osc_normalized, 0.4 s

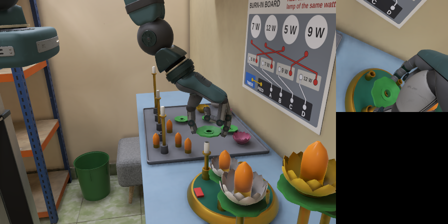R 533 -221 941, 0 1 -100, 89 -46 0, 33, tips 15 14 125, 15 81 125, 6 44 67. Base. Camera 371 -736 1193, 12 92 -36, 99 -15 -3

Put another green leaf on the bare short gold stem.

[-0.018, -0.076, -0.015, -0.007, 0.007, -0.035, 0.62, 0.000, 0.000, 0.000, 0.000, 0.000, 0.000, 0.000, 0.000, 0.000, 0.000, 0.000, 0.000]
